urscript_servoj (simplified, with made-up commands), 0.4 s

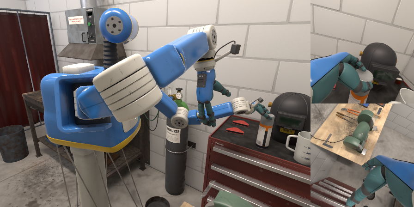R joints 100 66 -62 115 -73 100 21, 491 -108 393, 50 46 -73, -36 -66 -66, 96, tips 15 -12 123, 21 106 124, 4 106 125. L joints 37 19 1 79 -34 -69 113, 768 401 201, 84 11 -54, 4 -99 -14, 47, tips 17 -17 124, 22 -67 124, 3 -89 126. Torso joints 694. Base. Camera 463 -725 613, -27 90 -33, 96 29 0
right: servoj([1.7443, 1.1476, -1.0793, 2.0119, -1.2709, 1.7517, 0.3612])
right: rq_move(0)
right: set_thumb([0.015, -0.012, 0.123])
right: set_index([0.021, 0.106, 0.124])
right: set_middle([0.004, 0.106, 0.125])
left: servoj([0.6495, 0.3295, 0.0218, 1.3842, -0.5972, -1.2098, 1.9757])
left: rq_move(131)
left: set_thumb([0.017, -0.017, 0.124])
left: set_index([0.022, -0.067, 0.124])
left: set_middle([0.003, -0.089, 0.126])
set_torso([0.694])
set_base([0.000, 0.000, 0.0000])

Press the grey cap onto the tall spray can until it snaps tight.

right: servoj([1.7445, 1.1490, -1.0788, 2.0141, -1.2705, 1.7516, 0.3623])
left: servoj([0.6506, 0.3272, 0.0276, 1.3823, -0.5863, -1.2187, 1.9700])
left: rq_move(169)
left: set_thumb([0.017, -0.021, 0.124])
left: set_index([0.022, -0.066, 0.124])
left: set_middle([0.003, -0.085, 0.126])
set_base([0.000, 0.000, -0.0002])
